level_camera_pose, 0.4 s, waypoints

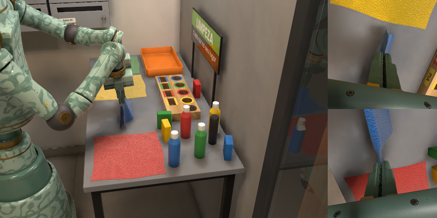R -166 636 1107, 7 99 12, 98 -9 16, 2. L -192 636 1273, 5 99 15, 98 -7 19, 2. Base. Camera 763, 0 52 85, 100 0 0
R458659527507599512598491516002 L452659568505599515598493519002 B500500500

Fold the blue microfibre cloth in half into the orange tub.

R460648527519597515597479516002 L454648568516597519596480518000
